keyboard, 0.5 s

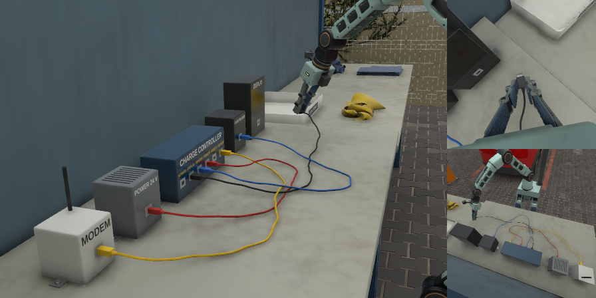R 264 394 1682, -29 87 40, 80 0 60, 20. Base. Camera 1345, -1 31 95, 100 4 0

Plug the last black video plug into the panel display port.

> a39 w6 q19 x20
